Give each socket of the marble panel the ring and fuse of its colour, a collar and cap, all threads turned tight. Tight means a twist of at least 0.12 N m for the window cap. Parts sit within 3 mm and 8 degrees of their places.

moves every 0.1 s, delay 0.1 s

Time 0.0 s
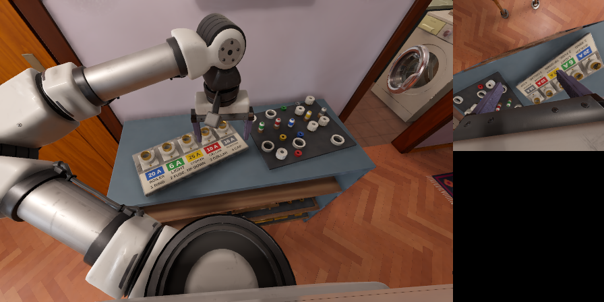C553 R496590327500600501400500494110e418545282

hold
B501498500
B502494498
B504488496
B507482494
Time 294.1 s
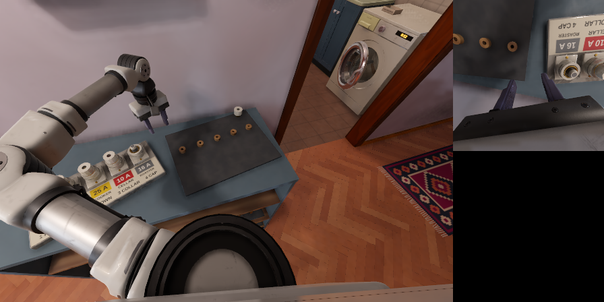C554 R441625372500600501428500431052e417564282

R548500531500508499500
R549500531500508499500
R548500531500508500500
R548500530500508500500
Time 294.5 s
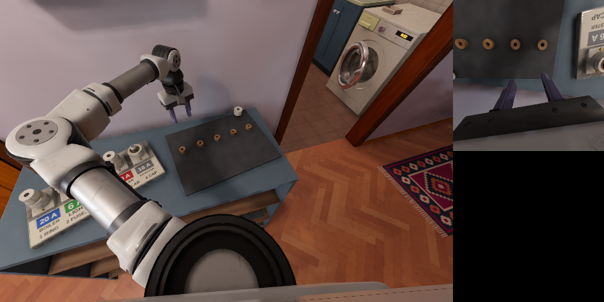C554 R461625385501600500421500439052e425564299

R548500530500508500500
R548500531501508500500
R548500531501508500500
R548500531501508500500
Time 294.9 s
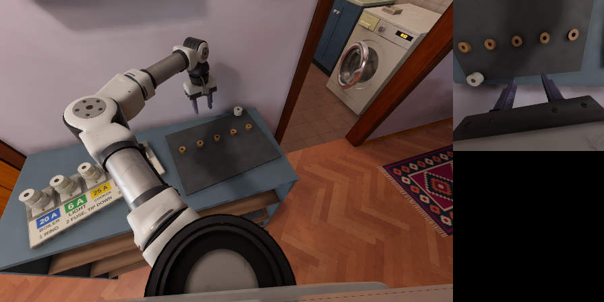C554 R478625396500600500415500447052e438565314

R549502530500508500500
R548506530500508500500
R546512529500508500500
R542518527501507500500
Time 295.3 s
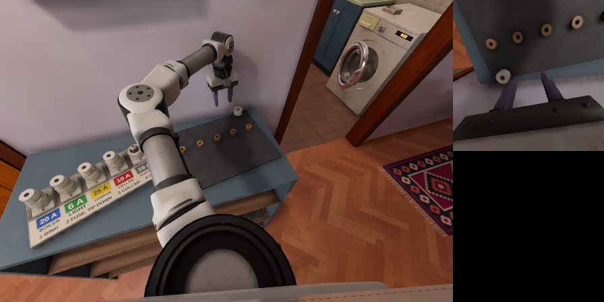C554 R498626408500600499409500458052e457567328

R535523522501506500500
R527524518501506500500
R518519512
R511514507501503500500
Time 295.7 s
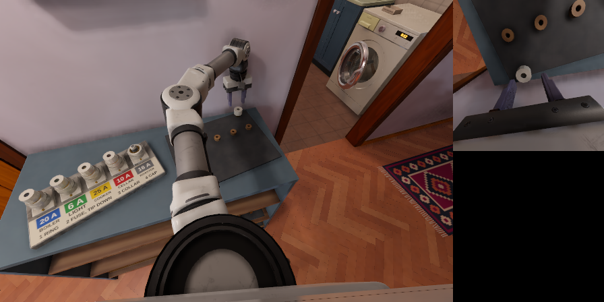C554 R515636418500600499405500467052e475573336

R504507503
hold
hold
hold
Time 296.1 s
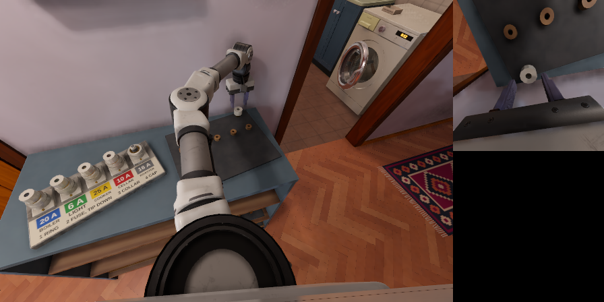C554 R516639419500600500405500469052e478575337

R500505501
R500511501
R500515501
R500515500
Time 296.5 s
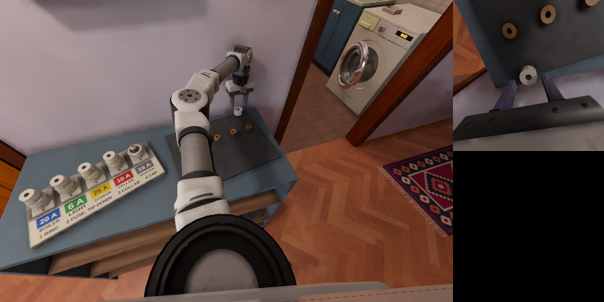C554 R516642420500600500405500469052e479576337

R500514500
R500514500
R500513500
R500511500
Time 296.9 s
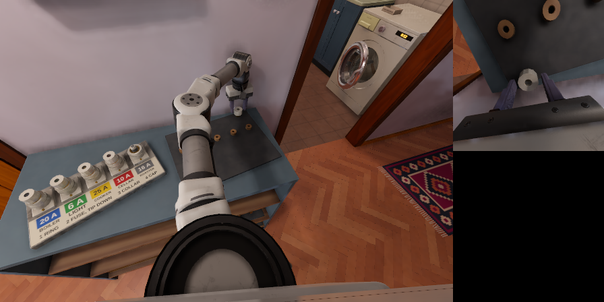C554 R516647420500600500405500469052e479579337

R500506500
hold
hold
R500500500500500500479
hold
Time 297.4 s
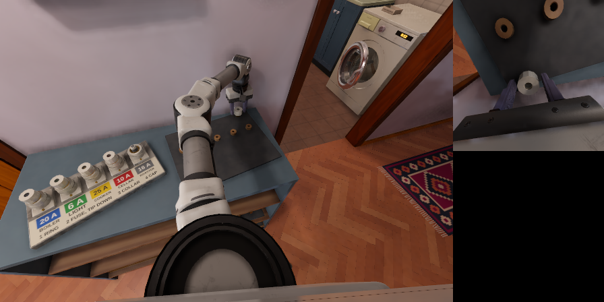C554 R516650420500600500405500469052e479581337

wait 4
R500500500500500500491
hold
hold
R500496500
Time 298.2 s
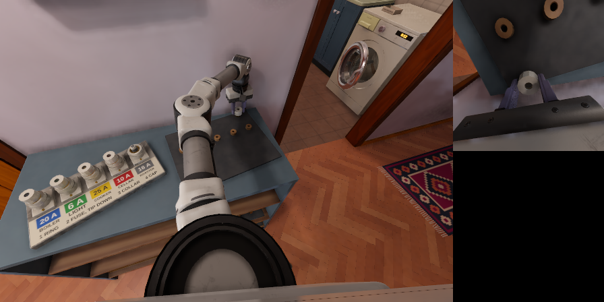C554 R516650420500600500405500469039e480581337

R500491499
R499484497
R499478493500499500500
R498473485499494500500
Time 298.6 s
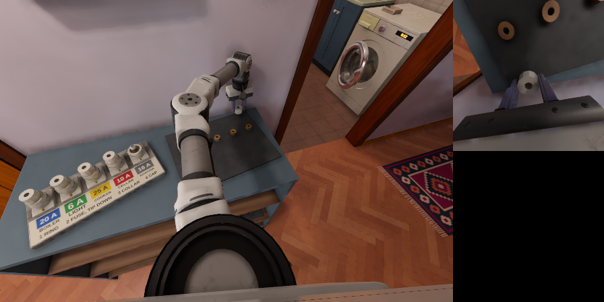C554 R516645419500600500405500469039e478579337

R498471478499488500500
R497471474500479500500
R495473472500471500500
R491475471499462500500
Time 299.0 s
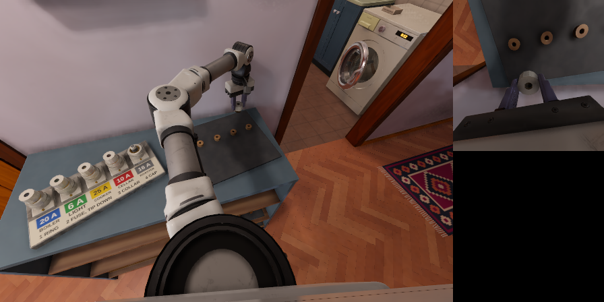C554 R515635411500600500411500454039e468572334

R486478472499455500500
R479482473500451500500
R474486475500451500500
R469490478500451500500
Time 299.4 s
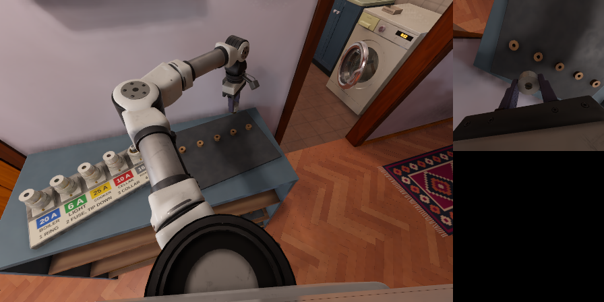C554 R510626400500600500453500412039e455564327

R467494480499451500500
R465498482499451500500
R464499484500451500500
R463500485500451501500
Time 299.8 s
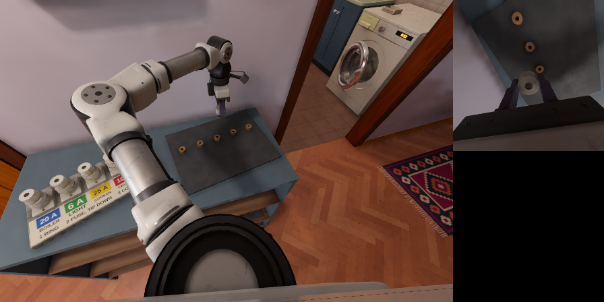C554 R496623391500600500521500402039e443560318

R463500485500451501500
R463500485500451500500
R463500485500451500500
R464499485500451500500
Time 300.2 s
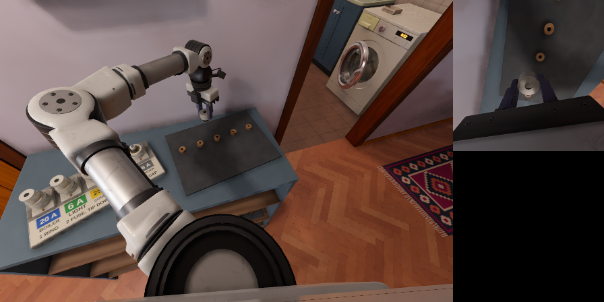C554 R479623384500600500584500445039e434556308

R464500485500452501500
R463500485500452501500
R463500485500451500500
R463499485500451500500
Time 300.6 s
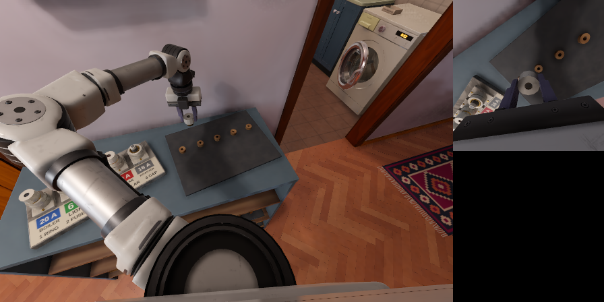C554 R466623379500600500600500503039e427552298

R464499485500451501500e489493477
R464500485500451501500
R464500485500452500500
R463500485500452500500e492495478
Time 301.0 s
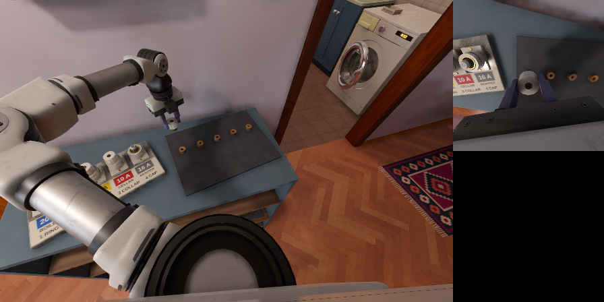C554 R451623373500600500575500567039e423549288

R463499485500451500500e490503479
R464500484499451501500e490505478
R464500485500451501500e494498481
R464500485500452501500
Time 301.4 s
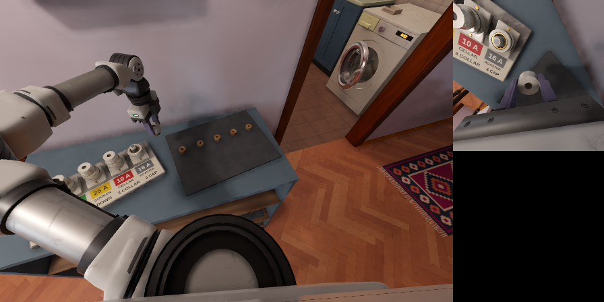C554 R434623366500600500506500600039e419549279

R464500485500452500500e495498482
R468501486500451500500e493506485
R471502488500452501500e495504488
R477503490500458501500
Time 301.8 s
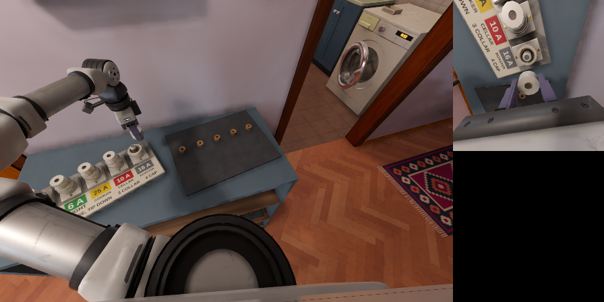C554 R420623360500600500441500581039e417549272

R482503492500465500500
R488504494500474500500
R492504496500482500500
R496502498500491500500
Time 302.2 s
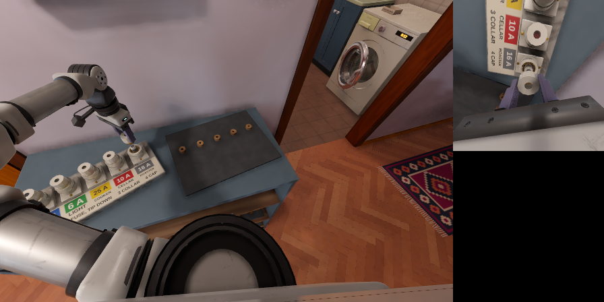C554 R413625357500600500411500546039e416548269

hold
hold
hold
R501507500500496500500
R502514500500492500500
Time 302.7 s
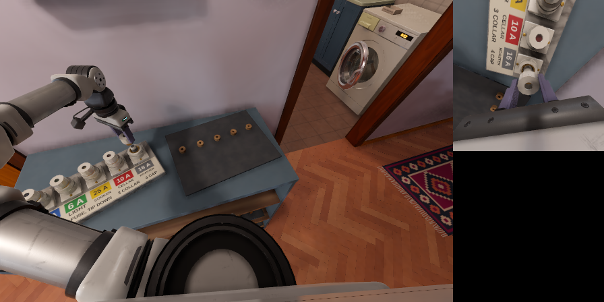C554 R412625357500600500409500541039e416548268

R502519500500491500500
R501519500500492501500
R500516500501494501500
R500511500
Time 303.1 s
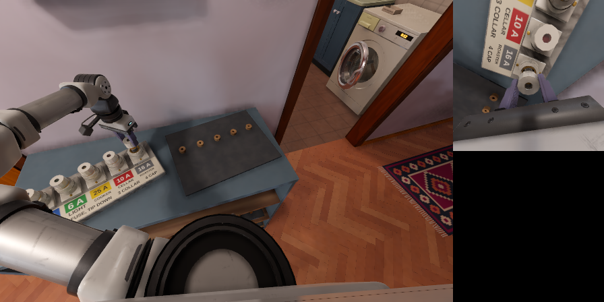C554 R413632357500600500405500531039e416550269

R500506500
R500502500
hold
R500501500
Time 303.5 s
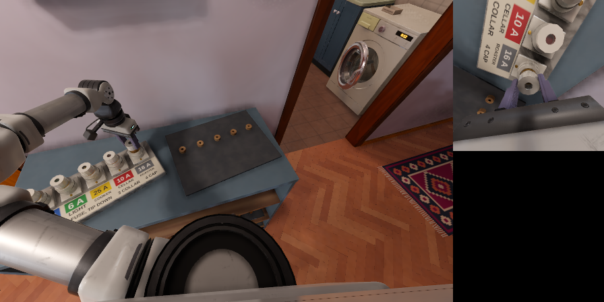C554 R413635357500600501404499528039e415551269

R500501500500504500500
R500501500499525500500
R500501500499548500500
R500501500499561500500
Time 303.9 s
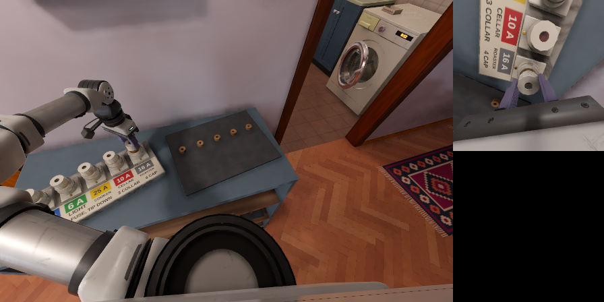C554 R413635357500600501409499541039e415552269

R500502500499563500500
R500502500499563500500
R501502500499563500500
R501502500499564500500
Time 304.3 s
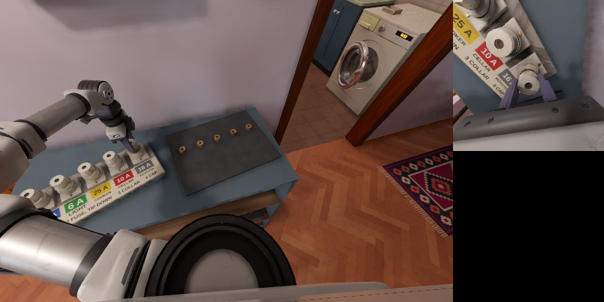C554 R413635357500600501483499599039e414556268

R501502500499564500500
R501502500499564500500
R501502499499563500500
R501502499499563500500
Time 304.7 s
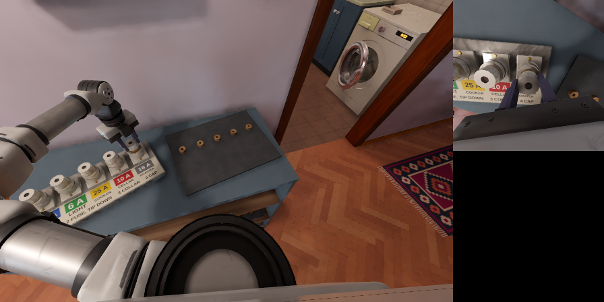C554 R413635357500600501567499575039e413560267

R501502499499563500500
R500502499499564500500
R500502499499564500500
R500502499499563500500
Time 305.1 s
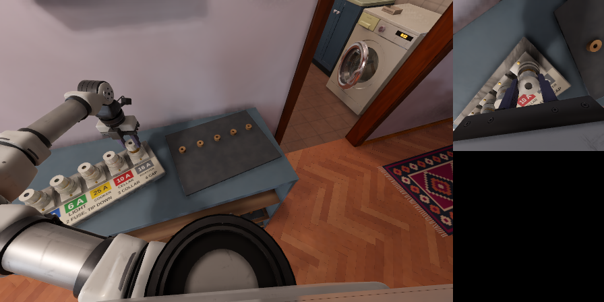C554 R413635357500600501600500494039e412563267

R500502499499563500500
R500502499500563500500
R500502499500563500500
R500502499500563500500
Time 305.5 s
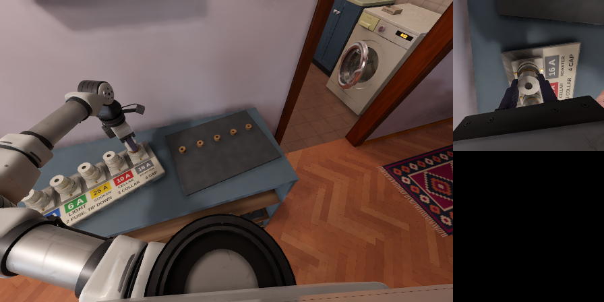C554 R413635357500600501558500419039e412566267

R500502500500564500500
R500502500500564500500
R500502500500563500500
R500502500500563500500
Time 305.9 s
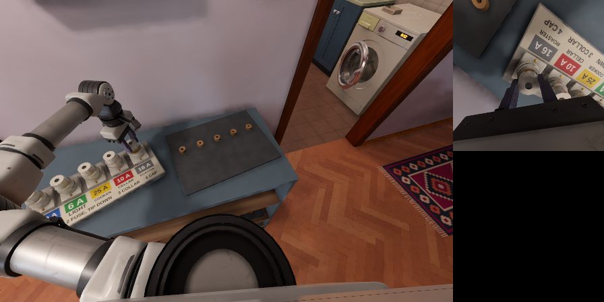C554 R413635357500600501473500404039e411568267

R500502500500563500500
R500502500500563500500
R500502500500559500510
R500502500500539500509
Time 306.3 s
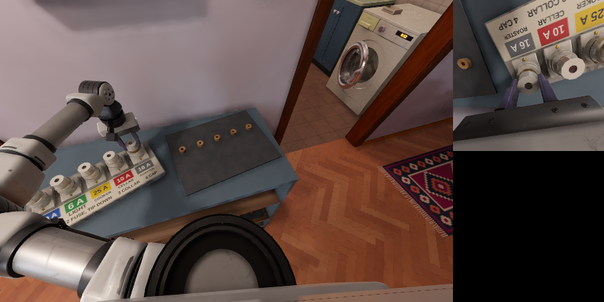C554 R413636357500600501408500460039e411569266

hold
R500502500500503500500
hold
hold
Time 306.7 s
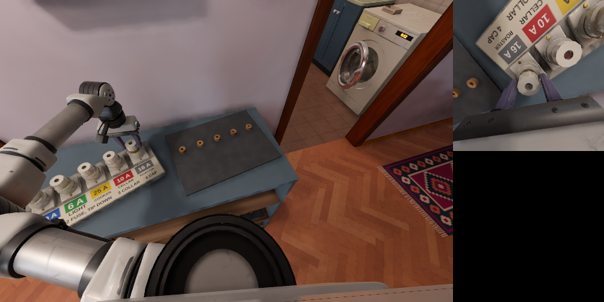C554 R413636357500600501401500484048e411570266

R500500500500496500500
R500500500500475500500
R500500500500453500500
R500500500500440500500e500501501
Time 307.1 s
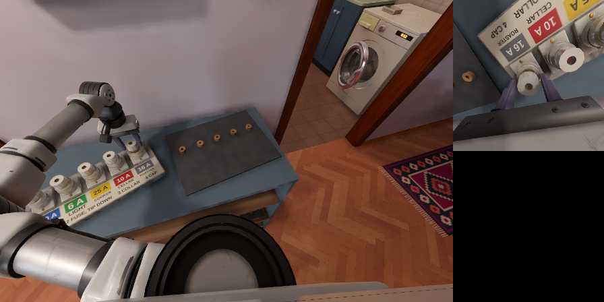C554 R413636357500600501404500471048e411570266

R500500500500438500500
R500500500500437500500
R500500500500437500500
R500500500500438500500
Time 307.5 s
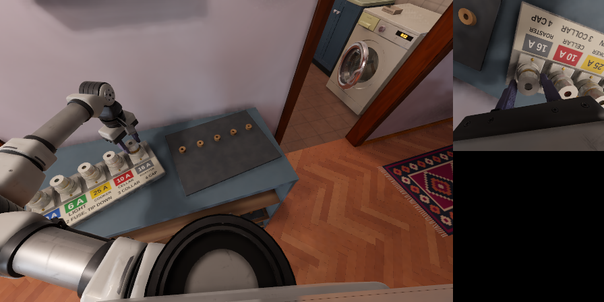C554 R413636357500600500471500404048e411569266

R500500500500438501500
R500500500500437501500
R500500500500437500500
R500500500501438500500
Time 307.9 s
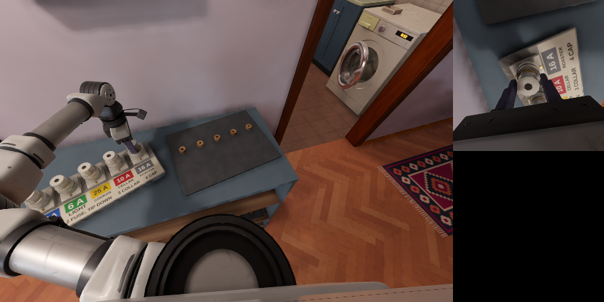C554 R413636357499600500556500417048e411567267

R500500500500438500500
R500500500500438500500
R500499501500437501500
R500500500500437501500
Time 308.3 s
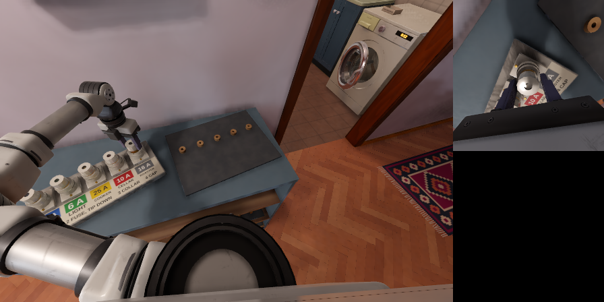C554 R413636357500600500599500490048e412565267

R500500500500438500500
R500500500501438500500e500497499
R500499500500438501500
R500500500500437501500
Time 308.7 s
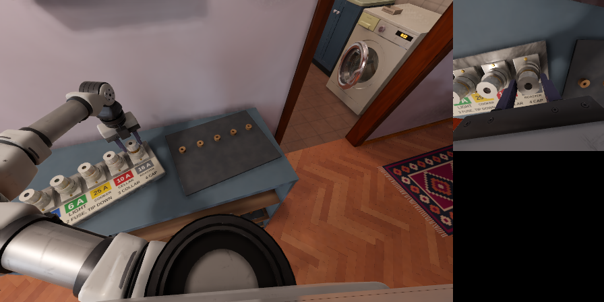C554 R413636357500600501571500571048e412562267

R500500500500437500500
R500500500500438500500
R500500500500438500500
R500500500500438501500
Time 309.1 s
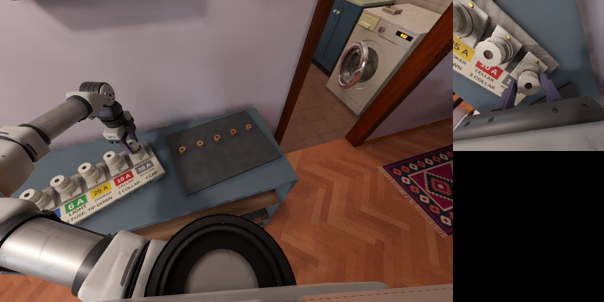C554 R413637357500600500501500600048e413559268

R500500500500437501500
R500500500500437500500
R500500500501442500483
R499500500500463500500
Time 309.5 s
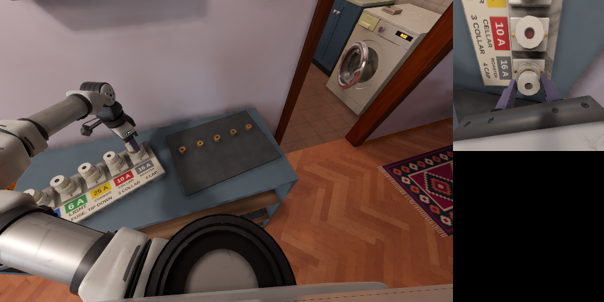C554 R413637357500600500423500564048e414555269

R500500500500485500500
R500500500
hold
hold
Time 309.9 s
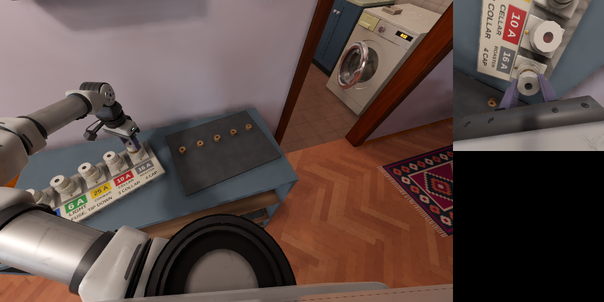C554 R413637357500600500406500535039e415553269

R500500500500500500491
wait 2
R500500500500525500500
R500500500500549500500e497511498
R500500500500562500500
R500500500500562500500
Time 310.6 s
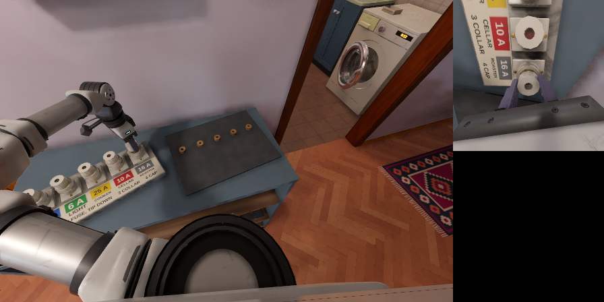C554 R413636357500600500430500571039e414555269

R500500500500563500500
R500500500500563500500
R500500500500563500500
R501500500499562499500
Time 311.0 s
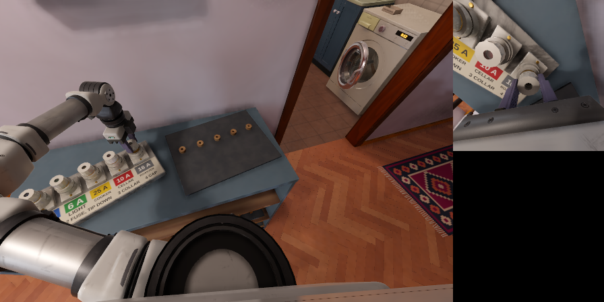C554 R413636357499600501511499599039e413559268

R501500500499562500500
R501501500499563500500
R500501499499563500500
R500501499499563500500
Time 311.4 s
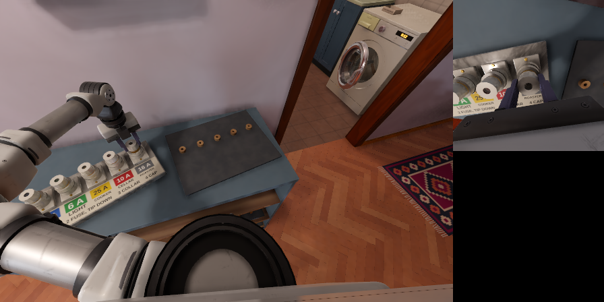C554 R413636357500600501584500554039e412562267

R500501499499563500500
R500501499499563500500
R500501500499562500500
R500501500499562500500
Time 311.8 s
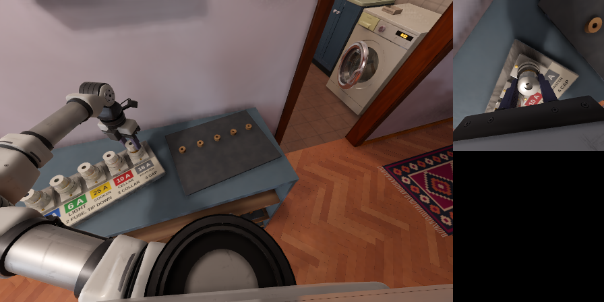C554 R413637357500600501598500479039e412565266

R500501500499563500500
R500501499499563500500
R500501500499563500500
R500501500499563500500
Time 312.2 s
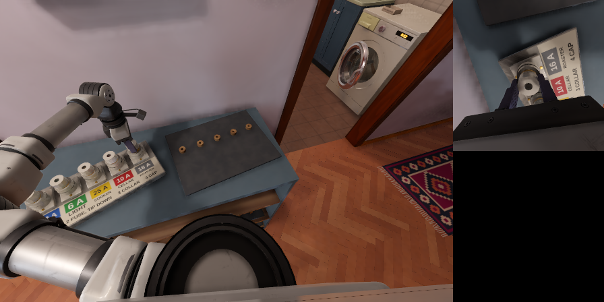C554 R413637357500600501535501406039e411567266

R500501500499562500500
R500501500499562500500
R500501500499563500500
R500501500500563500500
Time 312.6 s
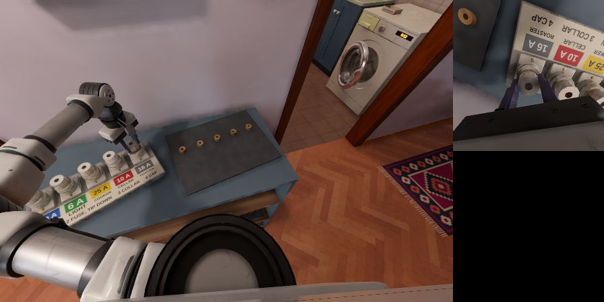C554 R413637357500600501460501408039e411569266

R500501500500563500500
R500501500500559500510
R500501500500538500509
R500501500500515500500
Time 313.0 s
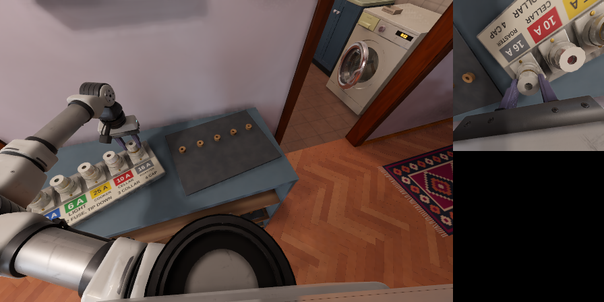C554 R413637357500600500404500472039e411570266

hold
R500500500500496500500
R500500500500475501500
R500500500500453501500
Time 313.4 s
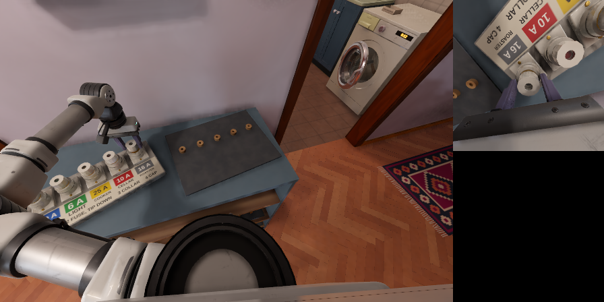C554 R413637357500600500401500484048e411570266

R500500500500440500500
R500500500500438500500e500500500
R500500500500437500500
R500500500500437500500
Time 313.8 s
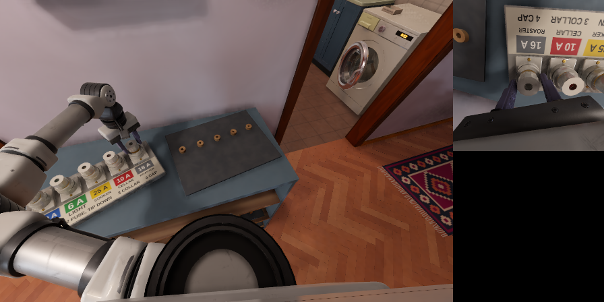C554 R413637357500600500448500414048e411569266

R500500500500438500500
R500499500500438501500
R500500500500438501500
R500500500500437501500
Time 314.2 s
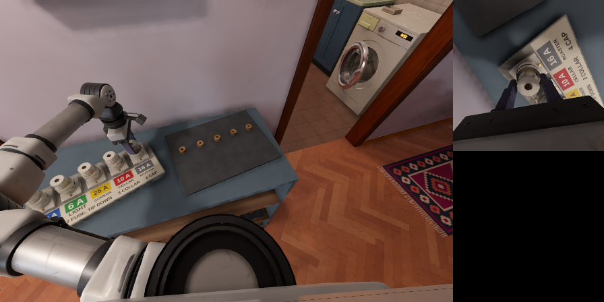C554 R413637357500600500523500403048e411568267

R500500500501437500500
R500500500501438500500
R500500500500438500500
R500500500500438500500e501496502
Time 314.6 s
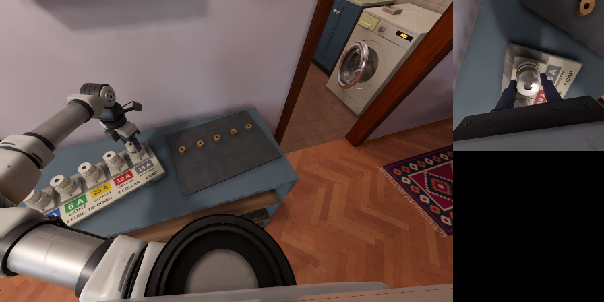C554 R413637357500600501594500466048e412566267

R500500500500437501500
R500500500500437501500
R500499500500438500500
R500500500500438500500
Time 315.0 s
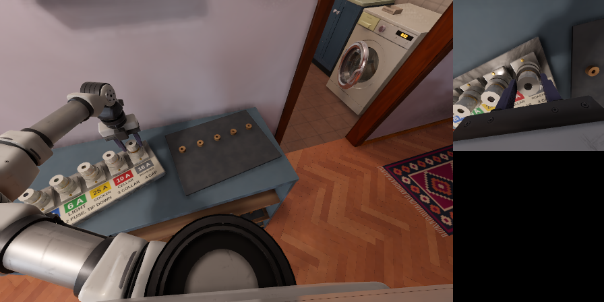C554 R413637357500600500585500552048e412563267

R500500500500437500500e501495501
R500500500500437501500
R500500500500438501500
R500500500500438501500
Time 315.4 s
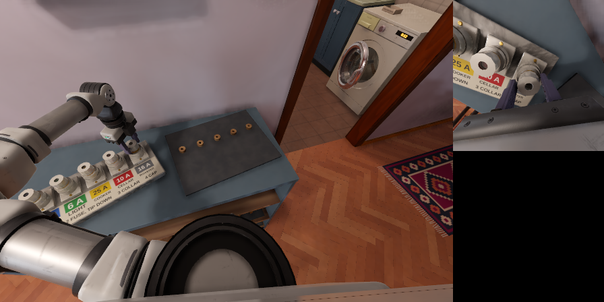C554 R413637357500600500514500599048e413560268

R500500500500438500500
R500499500501438500500e501494501
R500499500500437500500
R500500500500441500483
